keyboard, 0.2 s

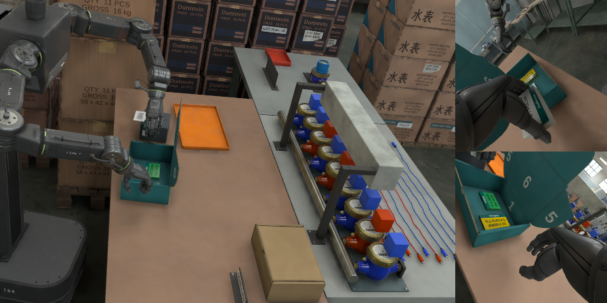R -107 1086 1337, 0 100 0, 85 0 52, 30, tips 12 18 104, 17 61 105, 3 61 105, -10 61 103, -24 63 92. L -109 1090 1711, -1 100 0, -5 -1 100, 76, tips 12 9 104, 18 -80 106, 3 -80 105, -11 -80 102, -23 -78 91. Base. Camera 2053, 10 55 83, 98 -18 0

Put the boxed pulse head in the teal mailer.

R> x1 L> a11 f3 s55 e1 x16
